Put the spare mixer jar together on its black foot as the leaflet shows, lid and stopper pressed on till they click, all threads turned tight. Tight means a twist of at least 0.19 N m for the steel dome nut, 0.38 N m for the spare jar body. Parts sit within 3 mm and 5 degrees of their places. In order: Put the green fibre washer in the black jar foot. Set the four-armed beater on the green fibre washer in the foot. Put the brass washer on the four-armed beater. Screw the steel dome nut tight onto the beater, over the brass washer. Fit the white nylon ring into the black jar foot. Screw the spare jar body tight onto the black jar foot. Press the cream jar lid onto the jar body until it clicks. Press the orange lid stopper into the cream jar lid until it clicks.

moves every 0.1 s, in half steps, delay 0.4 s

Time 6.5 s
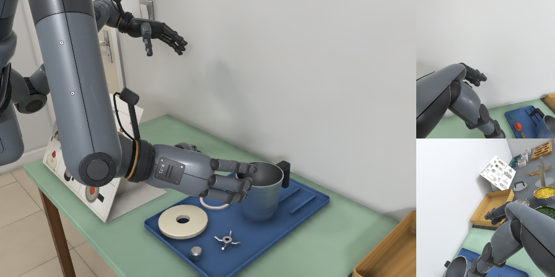C527 R500586393548542577580514442096t517487622i529606624m506607625r482607621e448481377 L466571537550562440423501437096t517513622i529394624m506393625r482393621e357602530

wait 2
Lr501511502
Lr504542495
Lr505563468
Lr504551450
Lr501523457
hold
Lr500501493
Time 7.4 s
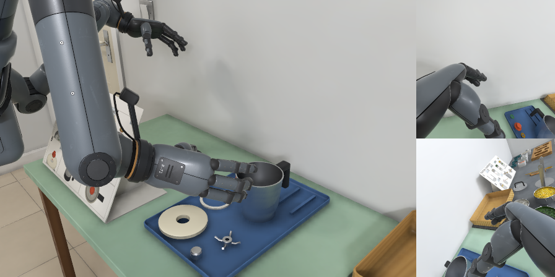C527 R500586393548542577580514442096t517487622i529606624m506607625r482607621e448481377 L466571537550562440423501437096t517513622i529394624m506393625r485424620e357602530

Lr500499495
L501498498
L506494496503500499500
L515488492506500496500e500488513
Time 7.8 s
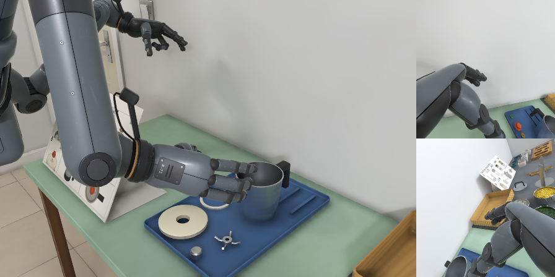C527 R500586393548542577580514442096t517487622i529606624m506607625r482607621e448481377 L466571537550562440423501437096t517513622i529394624m506393625r487461571e357602530

L523480487508500494500e497476522
L530474480511500491500e500468527
L536470474514500488500e500462532
L540468467517500487500e498452537
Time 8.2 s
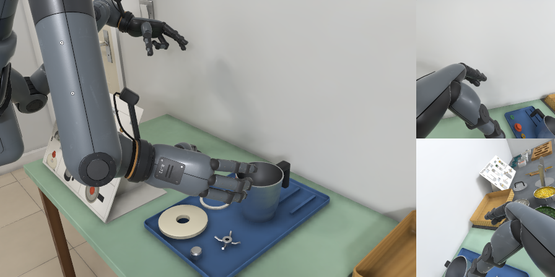C527 R500586393548542577580514442096t517487622i529606624m506607625r482607621e448481377 L467570537551562440423502437096t517513622i529394624m506393625r487460567e357601530

L540468462518502485500e495442541
L536472459520506483500e493434542
L533478458520508483500e489426541
L526486460518510483500e481418538
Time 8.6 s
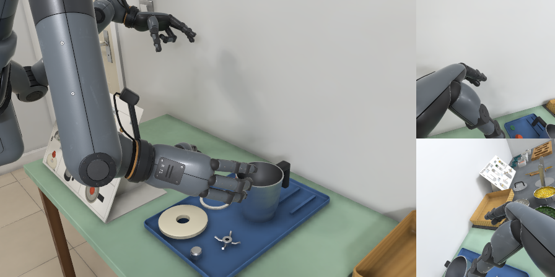C527 R500586393548542577580514442096t517487622i529606624m506607625r482607621e448481376 L475564532555564447423514438096t517513622i529394623m506393625r487460567e357595536

L516496465518514483500e474412534
L502508473517516487500e468408527
L489518484514516490500e462408519
L473524498511518493500e452404512
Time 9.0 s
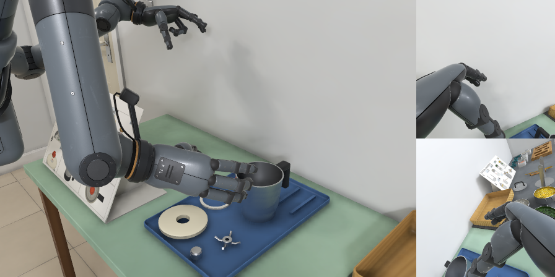C527 R500586393548542577580514442096t517487622i529606624m506607625r482607621e447481376 L482559525560565453423530444096t517513622i529394623m506393625r487460567e356580546

Re499502502 L456530511507518498500e446404503
L441532525503518503500e439408493
L427530535498516506500e436414483
L415526542493514508500e430422475
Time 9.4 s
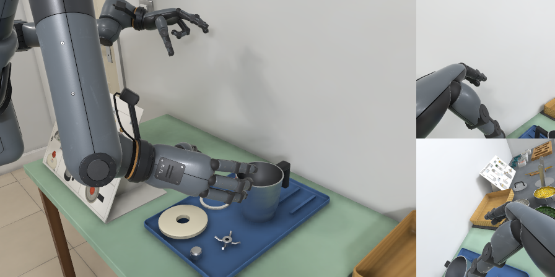C527 R500586393548542577580514442096t517487622i529606624m506607625r482607621e448481376 L483561519561566455421545459096t517513622i529394623m506393625r487460567e349560552

L403524544488512511500e426432468
L397520544486508512500e426444461
L395512537484506511500e432456457
L397508532480506510500
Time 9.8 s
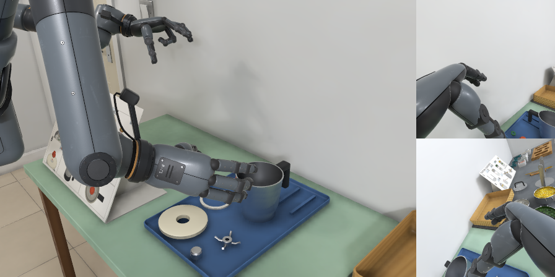C527 R500586393548542577580514442096t517487622i529606624m506607625r482607621e447481377 L469567524554567449416544470096t517513622i529394623m506393625r487460567e336541550

L401504525479506508500
L410504517479504508500e448488460
L421502510479504508500e455496464
L433498505482504505500e462498469
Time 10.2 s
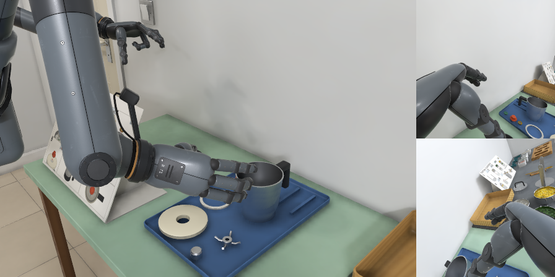C527 R500586393548542577581514442096t517487622i529606624m506607625r482607621e448481377 L446571533546565439411534470096t517513622i529394623m506393625r487460567e321528542

L444500503484502503500e471498474
L460498500487502502500e479500481
L475500498491502501500e487502487
L489500501
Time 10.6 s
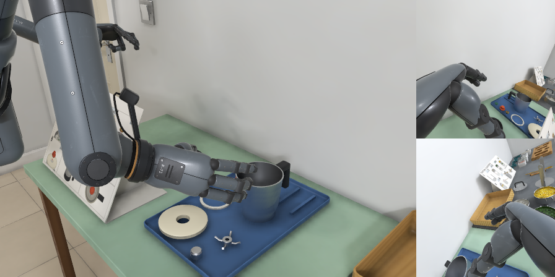C527 R500586393548542577581514442096t517487622i529606624m506607625r482607621e447481377 L427571536541557429409525467096t517513622i529394623m506393625r487460567e309525533

hold
L500500500
hold
hold
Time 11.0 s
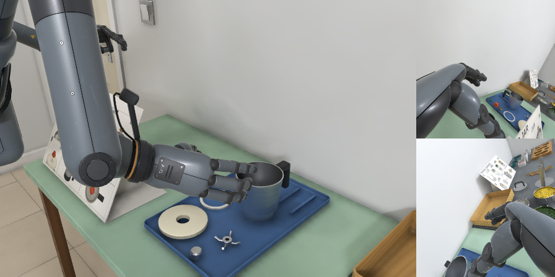C527 R500586393548542577580514442096t517487622i529606624m506607625r482607621e447481377 L419571535540551424408522466096t517513622i529394623m506393625r487460567e304525528

B504500496
B516500485
B531499469
R510504503 L513504504 B543498456
B550498450
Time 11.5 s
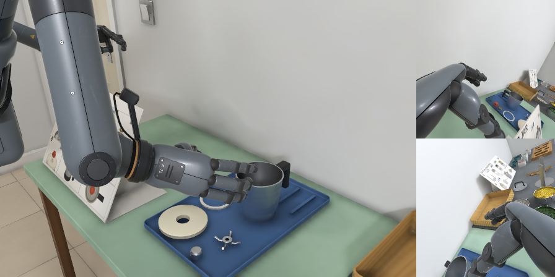C527 R500586393548542577580514442096t517487622i529606624m506607625r482607621e447481377 L419571535540551424408521466096t517513622i529394623m506393625r487460567e303525528

R508504500 B551498451
B545498456
B533499467
B518499484
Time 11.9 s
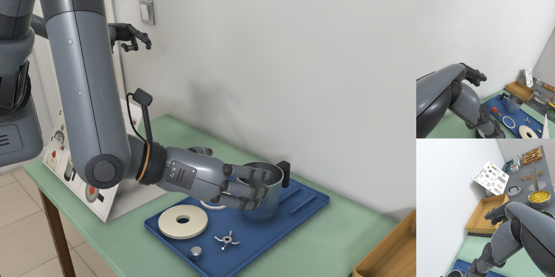C527 R507586388554542573575513436096t517487622i529606624m506607625r482607621e454481376 L438570536534551421406522474096t517513622i529394623m506393625r487460567e323525538

R492496499 L488496499
hold
hold
hold
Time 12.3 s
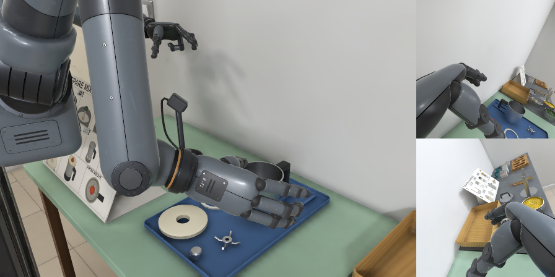C527 R520587379563543565566514426096t517487622i529606623m506607625r482607621e463481374 L472571535522551417403521487096t517513622i529394623m506393625r487460567e356525553

hold
hold
hold
hold
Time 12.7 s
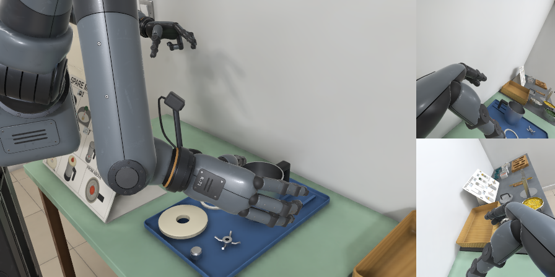C527 R519586379564542564566514426096t517487622i529606623m506607625r482607621e465481374 L471570535522551417403522487096t517513622i529394623m506393625r487460567e357525553

hold
hold
hold
Rr501490501
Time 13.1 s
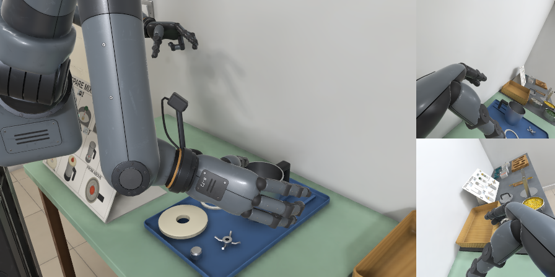C527 R520586379564542564566514426096t517487622i529606623m506607625r482607621e465481374 L472571535522551417403521487096t517513622i529394623m506393625r487460567e357525553

Rr504458495
Rr505437468
Rr503450449
Rr501478455
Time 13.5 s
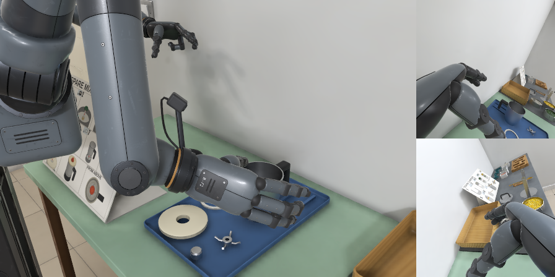C527 R520586379564542564566514426096t517487622i529606623m506607625r482606621e464481374 L472571535522551417403521487096t517513622i529394623m506393625r487460567e358525553

hold
Rr500500492
hold
R501498494498500500500
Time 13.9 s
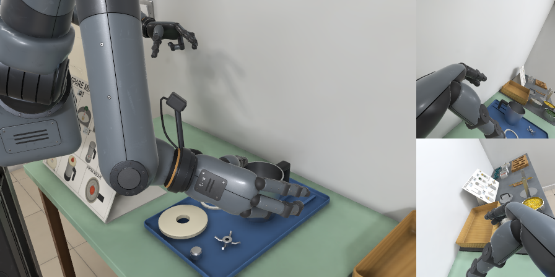C527 R520586378564542564566514426096t517487622i529606623m506607625r487541581e464481374 L472571535522551417403521487096t517513622i529394623m506393625r487460567e358525553

R509492469494502495500e507500511
R521478428485506491500e517502528
R531456388475506488500e528504549
R537428365465502483500e540512562
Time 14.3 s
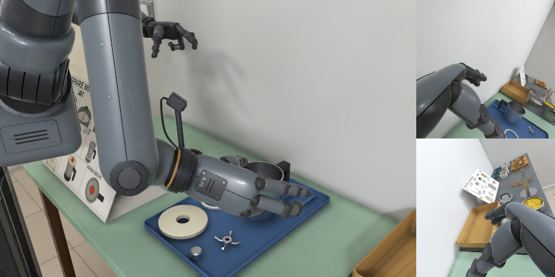C527 R520586378564542564566514426096t517487622i529606623m506607625r487540567e464481374 L472571535522551417403521487096t517513622i529394623m506393625r487460567e358525553

R541394363457492482500e549522575
R545362386451482485500e556534588
R553342429449470491500e559548596
R562340486450460501500e557562596
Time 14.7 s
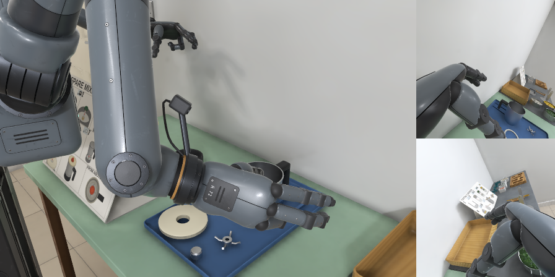C527 R525579359569546556564498423096t517487622i529606623m506607625r487540567e468481380 L472570535522551417403521487096t517513622i529394623m506393625r487460567e358525553

R566356542452454516500e549572595
R568386587457452526500e542580588 L500500502
R562424612463456533500e533580575
R552458615469462535500e524574563
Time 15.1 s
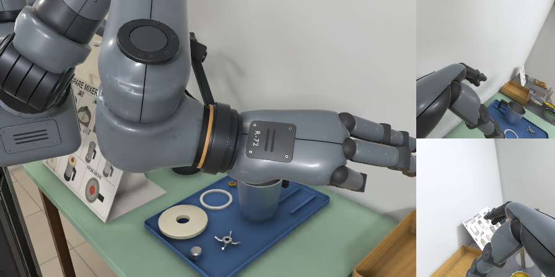C527 R536549338564559549575467443096t517487622i529606623m506607625r487540567e480488399 L472570535522551417403521487096t517513622i529394623m506393625r487460567e358525553

R537482600477472532500e516560546
R522496570484482525500e507542531 L500500498
R509500537491490513500e502522516
R501500512
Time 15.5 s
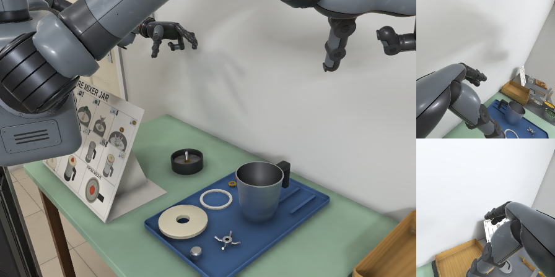C527 R548528357531585543595474483096t517487622i529606623m506607625r487540567e489505418 L472570535522551417403521487096t517513622i529394623m506393625r487460567e357525553

hold
hold
hold
hold
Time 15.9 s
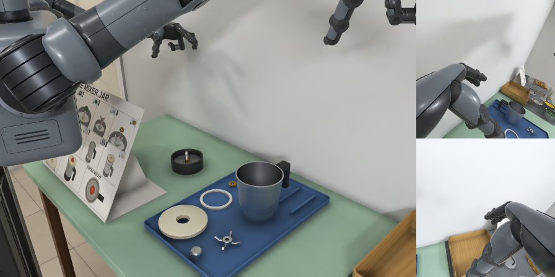C527 R552527370512593536599488497096t517487622i529606623m506607625r487540567e491515425 L472571535522551417403521487096t517513622i529394623m506393625r487460567e357525553

R500498496500502500500
R501494490500506498500e506508497
R500490482500512498500e510516497
R498488474498516496500e513522495
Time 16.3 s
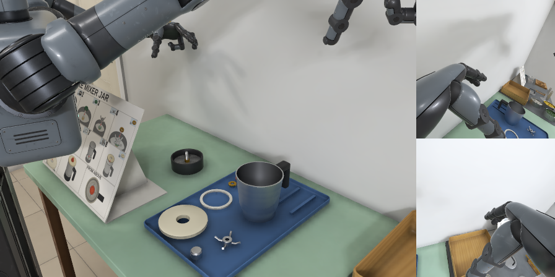C527 R552527370513592536599488497096t517487622i529606623m506607625r487540567e491515426 L472571535522551417403521487096t517513622i529394623m506393625r487460567e358525553

R499482470497520494500e515526491
R499474468497524492500e519534488
R499466466495528487500e521540486
R499460470493528485500e521546486
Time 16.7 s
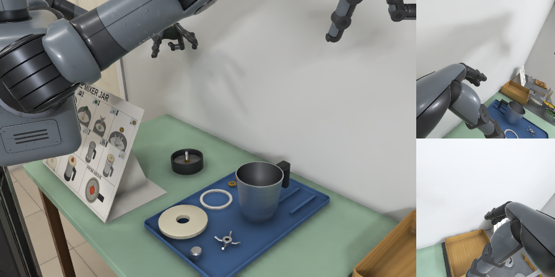C527 R552526367516592535599486490096t517487622i529606623m506607625r487540567e492516425 L472570535522551417403521487096t517513622i529394623m506393625r487460567e358525553

R500452478492528483500e522552484
R501446488488526481500e522560480
R504444504486522481500e520566478
R508444525486518479500e516568479
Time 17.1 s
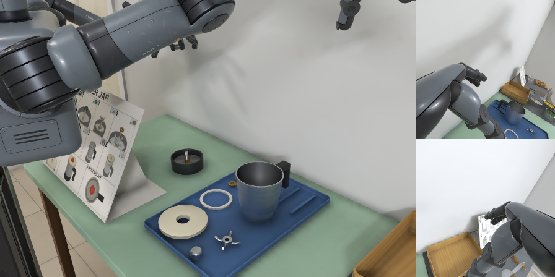C527 R552519360529592527594478472096t517487622i529606623m506607625r487540567e496523423 L472571535522551417403521487096t517513622i529394623m506393625r487460567e358525553

R514448547484512478500e514574475
R519458572480506478500e511584471
R525474597480500480500e505586470
R531494621481492484500e499584470
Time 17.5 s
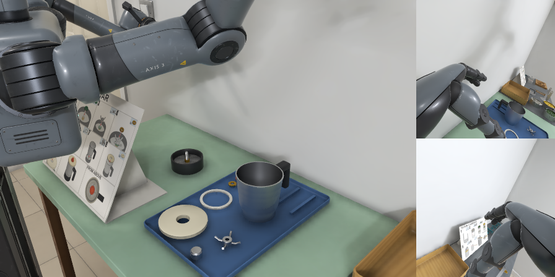C527 R553507358546588512583462459096t517487622i529606623m506607625r487540567e501536418 L472571535522551417403521487096t517513622i529394623m506393625r487460567e358525553

R533518640481484490500e493584467
R534552656480478496500e487588467
R529582665484474502500e481588466
R520614669487470511500e477582462
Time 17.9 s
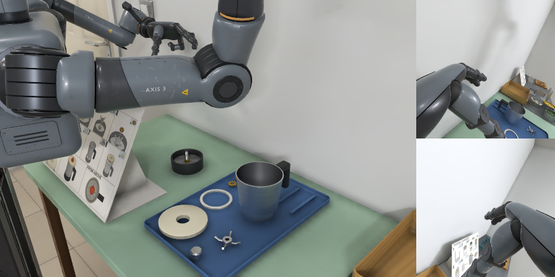C527 R558498375559581497574444463096t517487622i529606623m506607625r487540567e503554412 L472570535522551417403521487096t517513622i529394623m506393625r487460567e357526553

R509640664488468517500e471578461
R492662654490468523500e465576463
R475678640491470527500e463570462
R458686623493472531500e461564462
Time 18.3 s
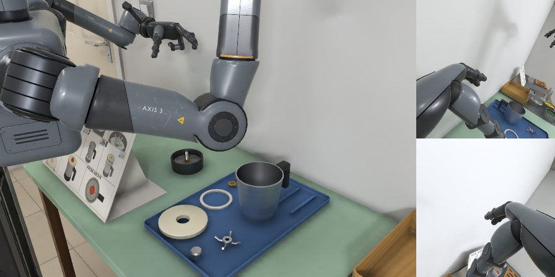C527 R565512410561579495578439484096t517487622i529606623m506607625r487540567e500572405 L472571535522551417403521487096t517513622i529394623m506393625r487460567e358525553

R444684605495474536500e459558466
R432676586497478536500e459550468
R423664567497482536500e461544470
R423646549497484534500e464536473
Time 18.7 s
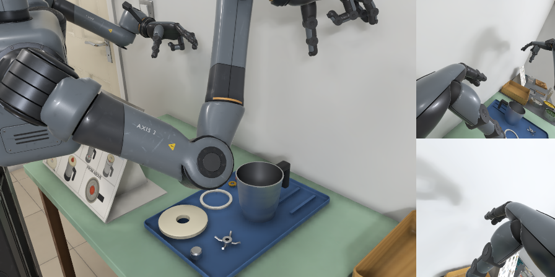C527 R561549443546589500588454507096t517487622i529606623m506607625r487540567e494588396 L472571535522551417403521487096t517513622i529394623m506393625r487460567e358525553

R426622537497488530500e470530477
R435598526498492524500e476522482
R448574517498494520500e481516486
R463548511499496514500e487510493
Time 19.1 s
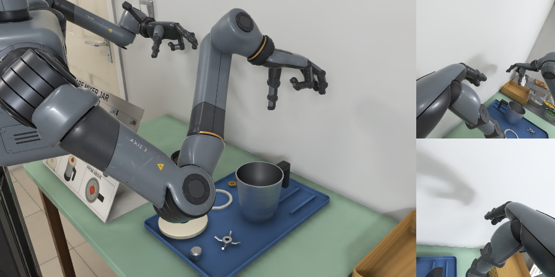C527 R545586461522598502595479523096t517487622i529606623m506607625r487540567e485599389 L472571535522551417403521487096t517513622i529394623m506393625r487460567e358525553

R480524504499498508500
R494508501
hold
hold
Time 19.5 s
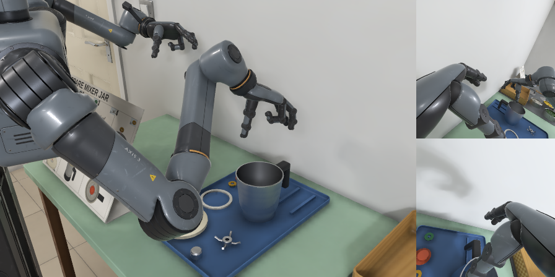C527 R531606466505600501596495529096t517487622i529606623m506607625r487540567e479605385 L472571535522551417403521487096t517513622i529394623m506393625r487460567e358525553

hold
R499506506500488500500t500504501i500497501m500496500 L502498496502506504500
R499514514500476500500t500509502i499491501m500491500 L507500495503512510500
R500524524500464500500t500510501i499489501m500488500 L513518495503516512500
R499534536500452502500t500512501i499488500m500488500 L516544496503516512500
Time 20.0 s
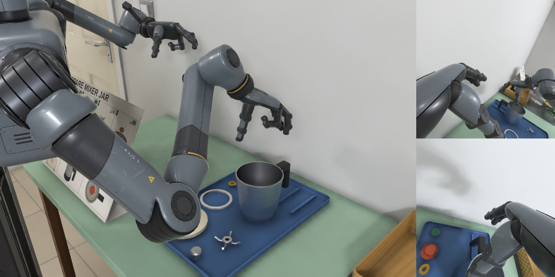C527 R529608466503600500596497529096t517487622i529606623m506607625r487540567e478606385 L472571535522551417403521487096t517513622i529394623m506393625r487460567e358525553

R498544546500442502500t500512500i499489500m500488500 L516570498503514512500
R497550554500434500500t500511500i499489500m500488500 L514588501503510508500
R497552554500428500500t500511500i499489500m500488500 L514606505502506504500
R500550548500426502500t500512500i499489500m500488500 L514616505502502502500
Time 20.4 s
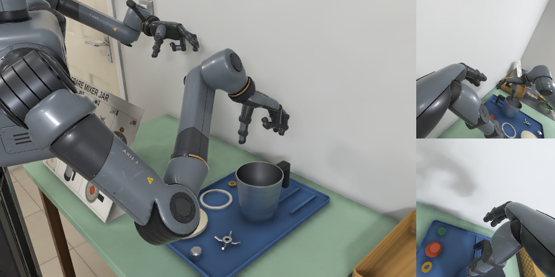C527 R529611469503600501589497545086t517495624i528597625m506598625r487540567e478605383 L473572534513554417401516495096t517513622i529394623m506393625r487460567e362525556

R502546542502424502500t500511500i499489500m500489500 L512622505
R500542538502424502500t500509500i500495500m500495500 L509624507
R501538532500426500500t500502500i500496500m500496500 L508620505e563546516
R502536524500426500500t500502500 L506614503e559548512
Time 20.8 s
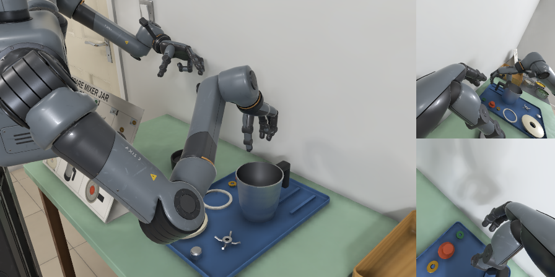C527 R528622481502600500558499582057t517509624i527583625m506583625r487540567e481603382 L476591534502555417400509504096t517513622i529394623m506393625r487460567e374529563

R502532516500428502500t500504499i500496499m500496499r500500499 L506598499e543550508
R501528510500432502500t500502500i500499500m500499500r500501500 L503582494e534550503
R502526504500442500500i500501500m500501500r500500501 L501560492e524536502
R502524498500452500500r500500501 L499540490
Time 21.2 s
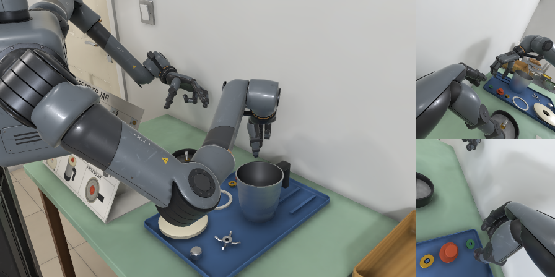C527 R528632489501600500504500600037t517520624i526573625m506573625r487540567e488596387 L478618536501555417400509504096t517513622i529394623m506393625r487460567e388539567

R502520498500464500500m500501500 L501518492
R500518498500476500500 L500504496
R498510498500488500500
hold
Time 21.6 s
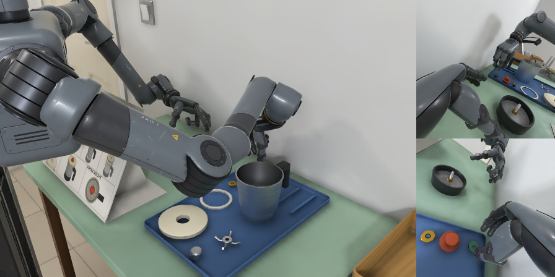C527 R528638492500600500460500591032t517522624i526571625m506571624r487541566e493590398 L479635535501555417400509504096t517513622i529394623m506393625r487460567e396550568

R500500500
hold
hold
hold
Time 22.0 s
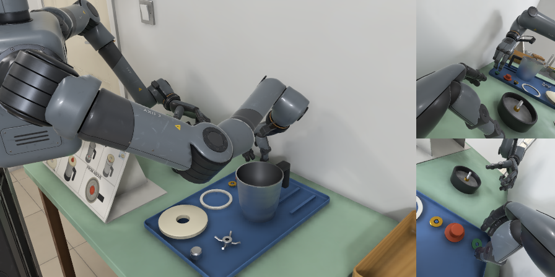C527 R529643491500600500439500579034t517522624i526572625m506572624r487540567e493587404 L479639534502556417400509504096t517513622i529394623m506393625r487460567e397551568

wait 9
R500502498500498500500
R498506496500496500500
R498508498
R498510500
R500510500
R500512498
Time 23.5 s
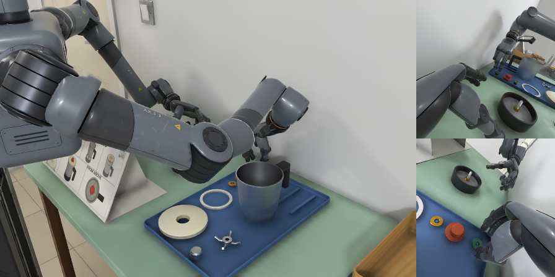C527 R529643491500600500438500579034t517522624i526572625m506572624r487540567e493587404 L479639534502556417400509504096t517513622i529394623m506393625r487460567e397551568

R500512498
R500510500
R500510500
R500510500
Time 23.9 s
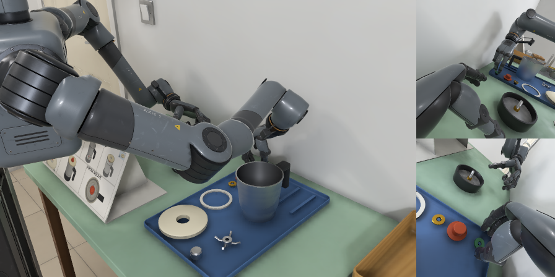C527 R529645491500600500437500578034t517522624i526572625m506572624r487540567e493588405 L479639534502556417400509504096t517513622i529394623m506393625r487460567e397551568

R500512500
R500510500
R500510500
R500510500
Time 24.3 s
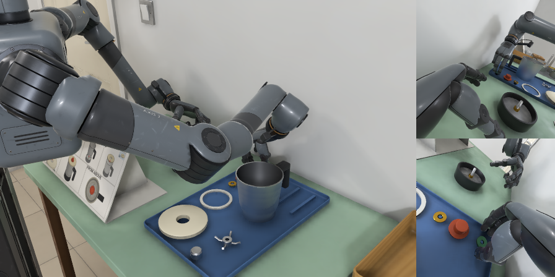C527 R529647491500600500437500578034t517522624i526572625m506572624r487540567e493588406 L479639534502556417400509504096t517513622i529394623m506393625r487460567e397551568

R498512500
R500500500
hold
Rm500501501
